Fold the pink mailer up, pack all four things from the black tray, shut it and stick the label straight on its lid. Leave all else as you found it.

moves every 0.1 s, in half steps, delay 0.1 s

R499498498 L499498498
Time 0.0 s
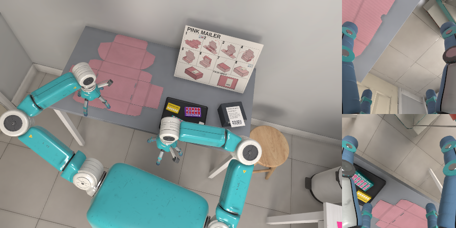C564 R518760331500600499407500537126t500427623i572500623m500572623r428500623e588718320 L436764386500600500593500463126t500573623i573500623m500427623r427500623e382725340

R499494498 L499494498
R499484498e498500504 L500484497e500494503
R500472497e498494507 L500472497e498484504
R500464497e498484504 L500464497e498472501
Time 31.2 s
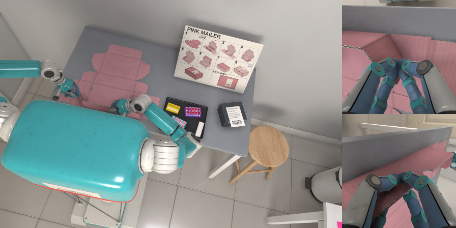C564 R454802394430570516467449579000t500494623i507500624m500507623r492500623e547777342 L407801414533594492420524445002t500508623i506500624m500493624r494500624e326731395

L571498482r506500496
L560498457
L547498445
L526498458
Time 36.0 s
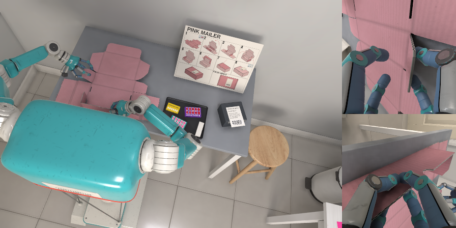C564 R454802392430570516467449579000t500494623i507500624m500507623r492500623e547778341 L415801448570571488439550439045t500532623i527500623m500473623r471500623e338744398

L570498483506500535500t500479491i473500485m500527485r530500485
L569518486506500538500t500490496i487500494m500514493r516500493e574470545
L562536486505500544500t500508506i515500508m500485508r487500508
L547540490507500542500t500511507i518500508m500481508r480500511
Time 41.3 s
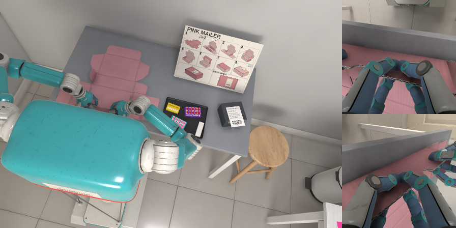C564 R454802392430570516467448579000t500494623i507500624m500507623r492500623e548778341 L427803397530595496422522442002t500505622i506500622m500490622r489500621e342734405

R502512499t500499500i501500500m500501500r499500500 L499514498
R502508499t500498500i502500500m500502500r498500500
R502504499t500497500i503500500m500503500r497500500 Lr525500482
Rt500496500i503500500m500503500r496500500 L497514500498500501500
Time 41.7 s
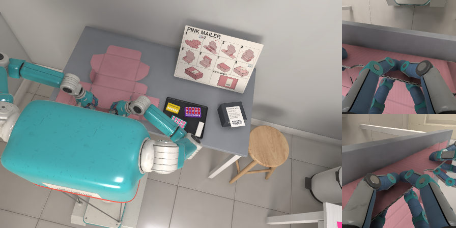C564 R454802391431570516467449580004t500492623i510500625m500509624r490500623e547778341 L427803397531595496422523442001t500505622i506500622m500491622r489500621e342734405

R500500500t500487499i513500498m500512499r487500499
Rt500487500m500512499r486500499
R503492500499500498500t500492500i508500499m500509500
R520468500496498488500m500504500r497500500
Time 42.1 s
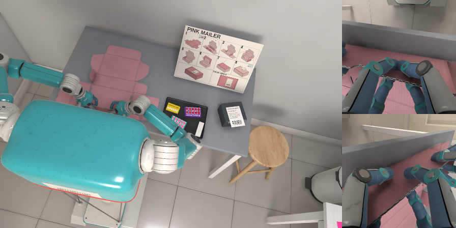C564 R454802391431571515466451580026t500480623i520500623m500519623r479500622e547778341 L427803397531595496422523442001t500505622i506500622m500491622r490500621e342734405

R537444500495496476500r501500501
R544434502494496472500r503500501
R545438494493496470500t500504500i496500500m500496500
R553466458492498463500t500505500i495500500r505500500
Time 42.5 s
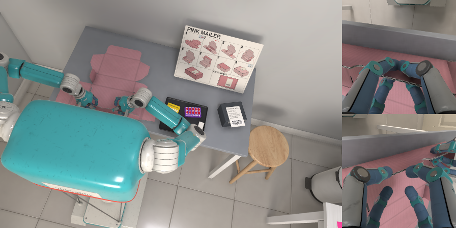C564 R462791391444582511457460581029t500479623i521500623m500521623r478500623e551771349 L427803397531595496422523442001t500505622i506500622m500491622r490500621e342734405

R559504429492500459500i495500500m500496500r505500500
R549550446493500470500t500505500i495500500m500495500r505500500
R533578478496500485500t500505500i495500500m500495500r505500500
R518558494t500505500i495500500m500495500r505500500
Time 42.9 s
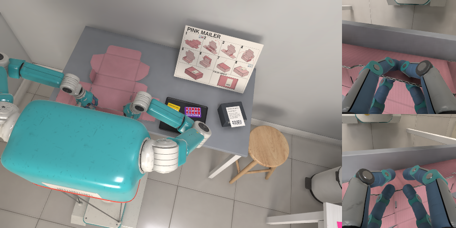C564 R474797380465594506448475582018t500485623i516500623m500516623r483500623e555766351 L427803397531595496422523442001t500505622i506500622m500491622r490500621e342734405

Rt500505500i494500500m500495500r505500500
R500500500t500505500i494500500m500495500r505500500
R501498504t500505500i494500500m500495500r506500500
R516498528t500505500i494500500m500495500r506500500
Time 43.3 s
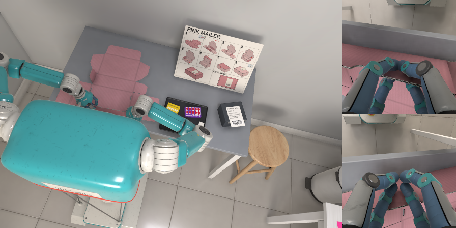C564 R475802380466594506448476582005t500492623i509500624m500510623r489500624e557768347 L427803397531595496422523442001t500505622i506500622m500491622r490500621e342734405

R531498554t500505500i494500500m500494500r506500500
R524498572i494500499m500495500r507500500
R505498576t500505498i492500496m500495498r507500497
R475498571t500507497i489500495m500493496r510500495
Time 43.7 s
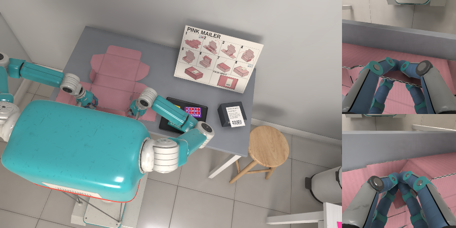C564 R480802392466594506448476582000t500493625i508500626m500507624r492500626e558765350 L427803398531595496422523442001t500505622i506500622m500491622r490500620e342734405

R453498558i490500495r509500495
R435498533i490500495m500493496r509500495
R427498512
R426498488i491500495m500493497r508500496
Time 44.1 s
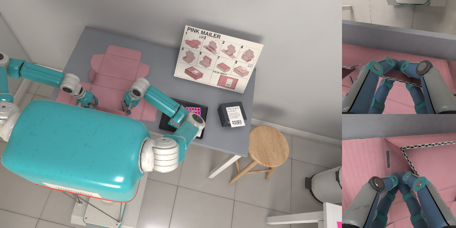C564 R469802402466594506448476582000t500494625i507500625m500506624r492500625e548764360 L427803397531595496422523442001t500505622i506500622m500491622r490500620e342734405

R433498470
R457498472t500506497m500494497
R485490486t500505497i492500496
R512454513r508500496
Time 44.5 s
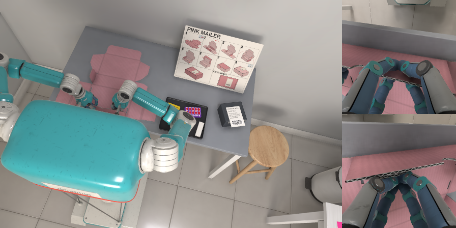C564 R457801398466594506448476582000t500494625i508500625m500506624r492500625e539766363 L427803397531595496422523442001t500505622i506500622m500491622r490500620e342734405

R528420534
R523438528t500506496i491500495m500493496r508500495
hold
R501496502
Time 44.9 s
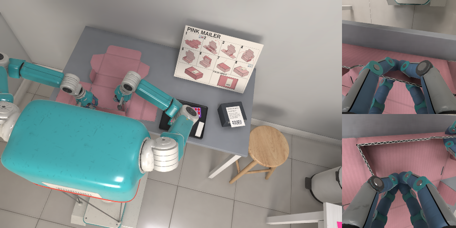C564 R461790402466594506448476582000t500494624i507500625m500506624r492500625e541761368 L427803397531595496422523442001t500505622i506500622m500491622r490500620e342734405

hold
Rt500505497r508500496
Rm500494496
hold
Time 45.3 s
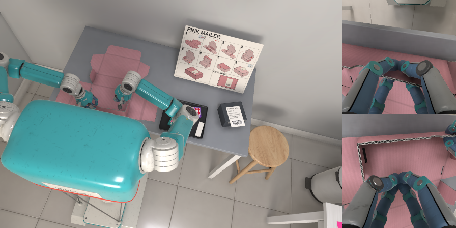C564 R461790402466594506448476582000t500494624i507500625m500506624r492500624e541761368 L427803397531595496422523442001t500505622i506500622m500491622r490500620e342734405

R498500501i492500495
Rm500494497
Ri492500496
hold
Ri492500496
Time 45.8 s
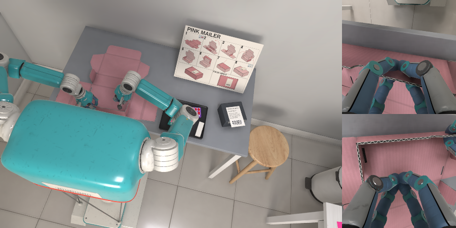C564 R461790402466594506448476582000t500494624i508500625m500507623r492500624e541761368 L427803397531595496422523442001t500505622i506500622m500491622r490500620e342734405

R516500511494512505500t500502498i495500497m500497498r505500497
R541500532484536515500t500490500i508500499m500509500r493500499
R560500543477552522500t500482499i521500500m500522500r479500500
R565502547474556525500t500475500i525500500m500525500r476500500
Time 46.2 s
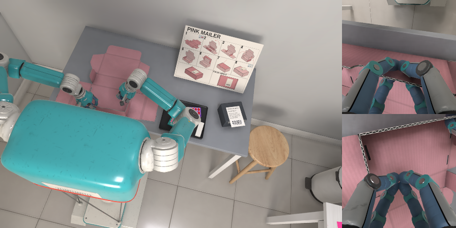C564 R467790407460592505465480592007t500489623i510500624m500510623r490500623e543762366 L427803397531595496422523442001t500505622i506500622m500491622r490500620e342734405

R563502548474556525500i520500500
R563502548474556525500t500490500i511500499m500510500
R563502548474556525500i504500499r496500499
R562504546474556525500
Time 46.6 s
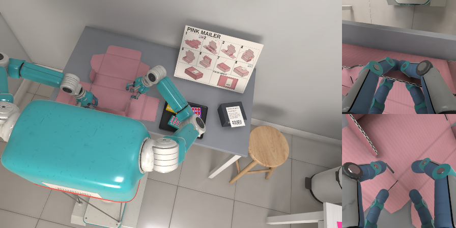C564 R480791418446584506509498600050t500468623i532500624m500531623r468500624e549765359 L427803397531595496422523442001t500505622i506500622m500491622r490500620e342734405

R555514544471554524500
R549530538465550526500i499500500
R543538538463546528500t500501500 L497502500494500502500
R542542536462546529500r501500500 L500482503485500504500e506476511
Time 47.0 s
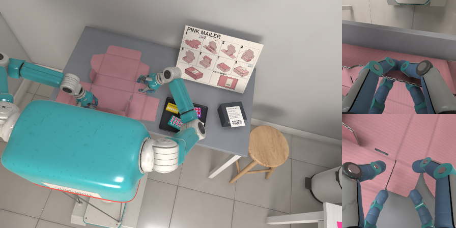C564 R493797428432573510547532583050t500468623i532500623m500531623r468500623e549768354 L427803397531595495422522442001t500505622i506500622m500491622r490500621e342734405

R534548532466540525500 L500460507481500504500
R520562523476530518500 L502446506481500504500t500486491i478500485m500521486r518500489
R507554512486518511500 L502446506482502503500i479500485m500520487r517500489
R501526504495508504500 L500446507482502503500
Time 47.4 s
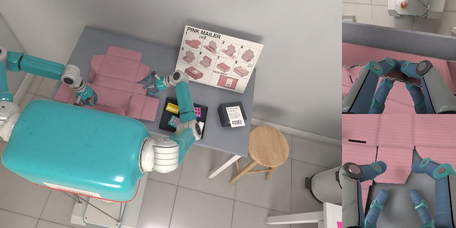C564 R498807434425565513557553562049t500469623i531500623m500532623r469500623e546770355 L427795398528594483421513439001t500506622i506500623m500491622r490500621e343728407

R490502503 L501458504485500504500
R471498504 L501478502
R458498507 L499494498497500500500
R453496508
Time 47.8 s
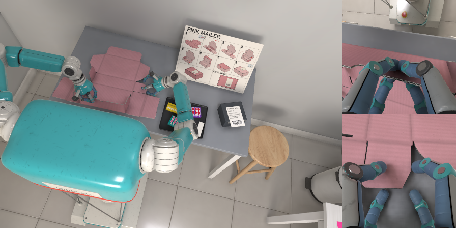C564 R494809435425564514558554561049t500469623i531500623m500532623r469500623e543771356 L428788399527593476421506439002t500506622i506500623m500491622r490500621e343723408

R466496505 L499510496504500499500
R484498502 L500530493512500499500t500485490i477500484m500521486r519500488
L499546488515500496500i479500485m500520487r517500489
L499548488518500497500t500486491
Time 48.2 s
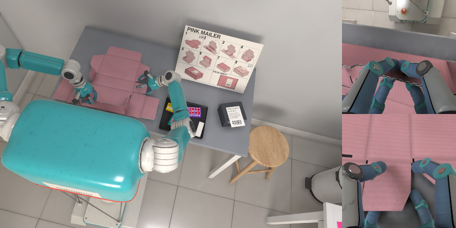C564 R488809436425565514558554561049t500469623i531500623m500532623r469500623e540771358 L427793399527594481421511440002t500506622i506500623m500491622r490500621e343725408

R492482499500500497500t500505500i495500500m500495500 L499548488518500497500
R480458503498500491500 L499548488518500497500
R461448504495500484500t500505500i495500500m500499500 L498536491515500496500
R442454503495500476500t500502499i496500498m500495498r505500499 L496516495
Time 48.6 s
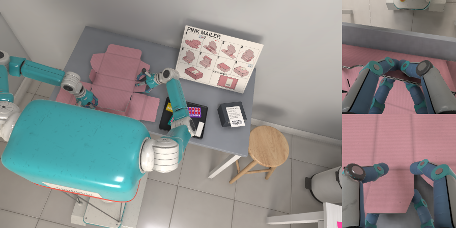C564 R485804437428568513560552561042t500473623i528500623m500529623r468500623e540770359 L428803397530595493421521442002t500506622i506500623m500491622r490500621e342732406

R434472505496500471500t500508497i487500495m500486495r516500495 Lt500484489i476500482m500523484r519500487
R430492510495500466500t500515493i477500489m500474488r526500489 L496514498t500482487i473500479m500525481r522500485
R430510513492500463500t500511495i483500492m500480491r519500492 Lt500480485i471500476m500528478r524500482
R434526512492500459500t500509497i487500495m500486495r512500496
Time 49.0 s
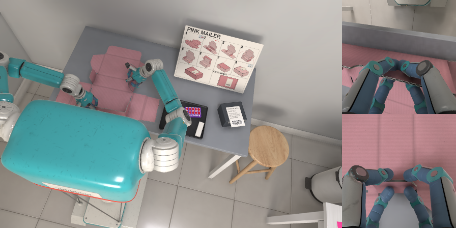C564 R471800438446583510571539559018t500484619i514500618m500515618r486500617e533765367 L428803397531595496422523442001t500506622i506500622m500491622r490500620e342733405

R444542509491500454500t500489505i515500507m500516508r486500507
R454550509489500448500t500488506i519500508m500522511r481500510
R470542507493500458500m500525510r481500509
R490520503499500478500i506500502m500518505r493500503
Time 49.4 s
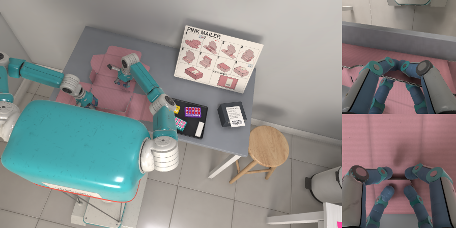C564 R460810440478598503581516557031t500477622i523500623m500522622r478500622e515756378 L428803397531595496422523442001t500505622i506500622m500491622r490500620e342733405

R500488497496500491500t500508500i491500499m500500502r507500501
R502442499487502492500t500511500i486500499m500497501r509500501
R509412496492494496500t500505500i493500499m500492499r506500500
R527420480504480505500t500505500i494500500m500491499r506500500
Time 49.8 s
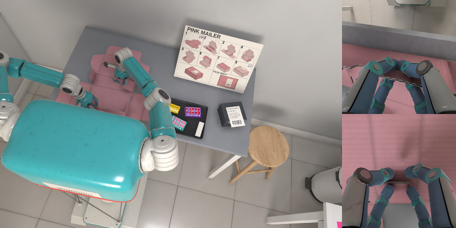C564 R460802440487599498582511557026t500483623i518500624m500523624r482500624e508749381 L428803397531595496422523442001t500505622i506500622m500491622r490500620e342733405

R551446465514468515500t500502500i496500500m500492499e602530479
R562468456521460522500t500502499i496500498m500495498r504500498e622544456
R569480449528454527500t500501499i498500499m500497499r501500499e626548438
R572482446532452529500t500501500i499500500m500498500
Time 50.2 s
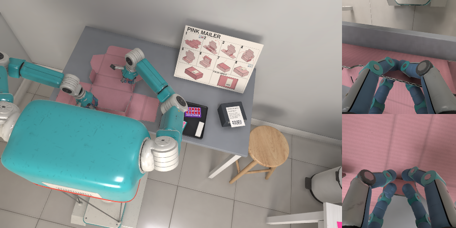C564 R471792432475597507563511577016t500486623i514500623m500515623r487500623e527754377 L428803397531595496422523442001t500505622i506500622m500491622r490500620e342733405

R575480444532450529500
R574480445532450529500
R576482448533450530500
R576482448533448530500
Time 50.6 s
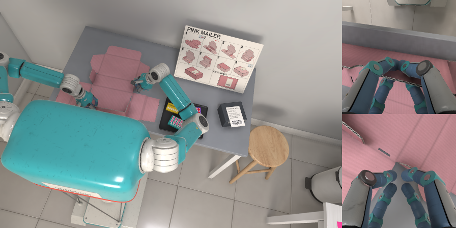C564 R487788420450585516529499596014t500487623i514500623m500514623r486500623e552762359 L428803397531595496422523442001t500505622i506500622m500491622r490500620e342733405

R574490445534450529500
R566512441540456530500
R559534436544462532500
R554552432548466531500e499544381
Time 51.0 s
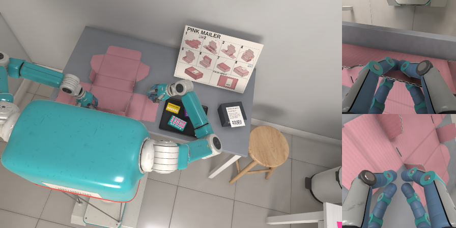C564 R502788408427566516498474597014t500487623i513500623m500514623r486500623e566765337 L428803397531595496422523442001t500505622i506500622m500491622r490500620e342733405

R550562430551470532500
R547566430551472532500
R540554440543476528500
R520528467524486515500 L496512498
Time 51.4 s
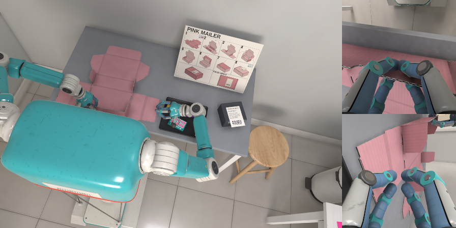C564 R513801393410539518490440579014t500487623i513500623m500514623r486500623e564774313 L428803397531595496422523442001t500506622i506500622m500491622r490500620e342733405

hold
R498500501502498499500
hold
hold
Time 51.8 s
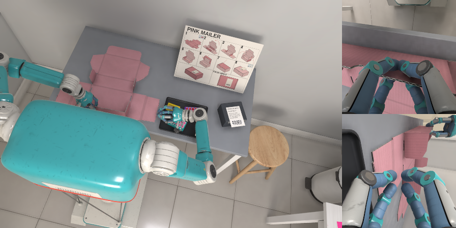C564 R514803391408534517489434574014t500487623i513500623m500514623r486500623e562776310 L428803397531595496422523442001t500506622i506500622m500491622r490500620e342733405

L498484504486500505500
L497456510476500508500
L504434515474500505500t500482488i474500480m500525482r521500485
L504430512474500505500t500486491i479500485m500520487r517500489e508452514
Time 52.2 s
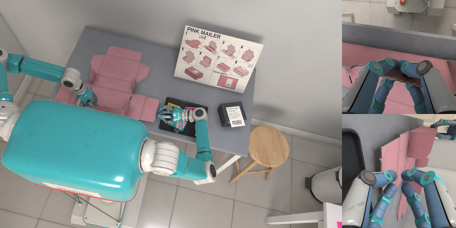C564 R514803391408535517489434574014t500487623i513500623m500514623r486500623e562776310 L427797398528595485421514440001t500505622i506500622m500491622r490500621e343730407

L501430512474500505500
L502430513474500505500
R497502500 L502430513474502505500
R493506500 L503434510475502504500
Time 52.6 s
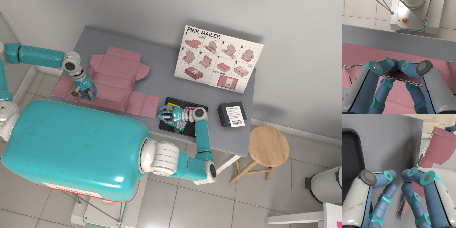C564 R514803391408535517489434574014t500487623i513500623m500514623r486500623e562776310 L428780401525590465421498439002t500506622i506500622m500491622r490500621e345719409

R472506506 L502458506484500502500
R452502509 L501486502494500502500
R440500510
R446500508 L500502497
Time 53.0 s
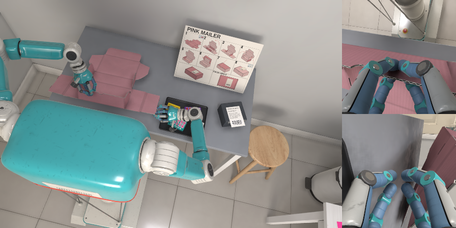C564 R507804392408535517489434574014t500487623i513500623m500514623r486500623e560778311 L428775402524588459421493439002t500506622i506500623m500491622r490500621e346718410

R466498505 L498526491510500497500
R488498501 L498554487520500497500
L496566485525500496500
R498496501 L496564485525500494500
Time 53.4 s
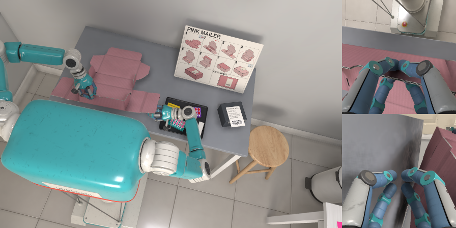C564 R501804393408535517489434574013t500487623i513500623m500514623r486500623e557780313 L428783400525591468421500439002t500506622i506500622m500491622r490500621e345720409

R490480507 L496564485525500494500
R481462514 L496564485525498496500
R473462518 L496564485525498496500
R467470520 L496560485525500496500
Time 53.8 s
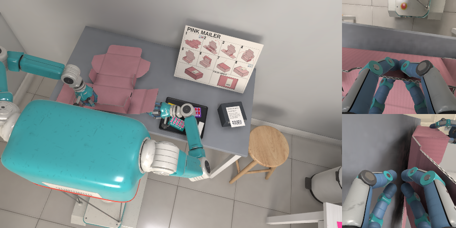C564 R497799396408535517489434574013t500487623i513500623m500513623r486500623e557779316 L427800398530595488422517440002t500506623i506500622m500491622r490500621e343729407

R459480518 L500538493516500498500t500484489i478500484m500521486r518500488
R454490515i501500500 L498516501t500482488i475500481m500523483r520500486
R450502513 L499512508t500481486i472500478m500526480r523500484
R451508512 L500512510t500480486i471500477m500527479r524500483
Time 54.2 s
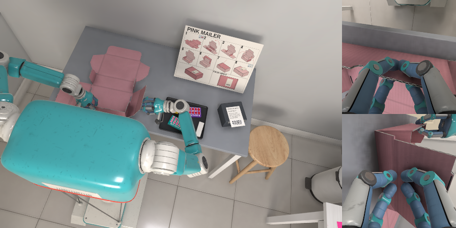C564 R488797399408534517489434574013t500487623i513500623m500513623r486500623e553781320 L428803397531595495422523442001t500506622i506500622m500491622r490500620e342732406

R454512509i502500500m500501500 L499512508498500501500
R459514508 Lt500480486
R463516508i502500501m500502501 L498512504
R469514506m500502501
